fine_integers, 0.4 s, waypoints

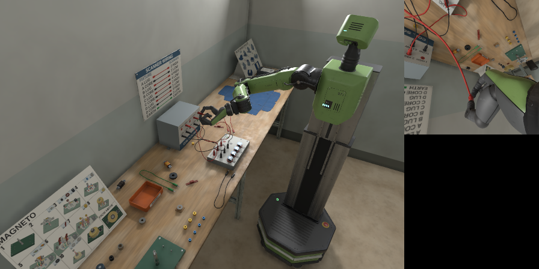R 453 -518 369, 33 -93 17, 60 7 -80, 1, tips 18 35 106, 19 57 108, 7 45 63, -10 43 56. Base. Camera 1285 167 1059, -62 -50 -61, -62 79 -1
45281,-51850,36933,2394,16469,-17433,136,1836,3458,10647,1929,5657,10808,654,4530,6300,-986,4295,5565,0,0,0

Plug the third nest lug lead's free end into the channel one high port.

47698,-53791,26831,4428,19123,-16449,0,2032,5343,9528,2194,3952,9609,656,4538,6302,-985,4303,5567,6,-1,-2
